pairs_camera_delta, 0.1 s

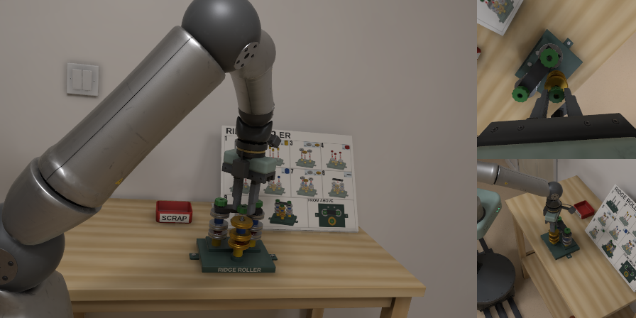R 12 107 927, -11 96 25, 82 23 -52, 28. Base. Camera 1319, 12 -96 -25

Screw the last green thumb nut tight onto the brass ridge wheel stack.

position x=+0 y=+3 z=+2 rotation rx=+0.0 ry=+0.1 rz=+0.0 grip=-11 | base forward=+0 left=+0 turn_left=+0.0
